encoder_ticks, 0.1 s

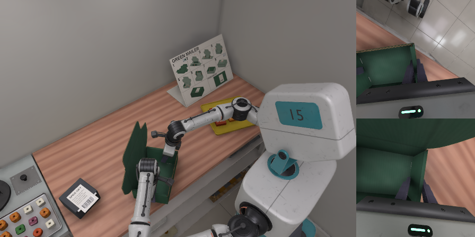R joints 92 -5 -93 64 80 -79 -143, 550 98 33, 27 6 -96, 54 -84 9, 36. L joints 82 59 -78 110 88 -96 83, 432 285 31, 0 0 -100, -55 84 0, 9. Torso joints 313. Base. Camera 2 571 1108, 47 -48 -74, -72 -69 0
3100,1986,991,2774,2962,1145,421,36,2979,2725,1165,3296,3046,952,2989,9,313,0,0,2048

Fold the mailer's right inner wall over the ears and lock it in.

3100,1979,981,2776,2950,1143,428,36,2979,2727,1166,3297,3046,952,2989,0,313,0,0,2048
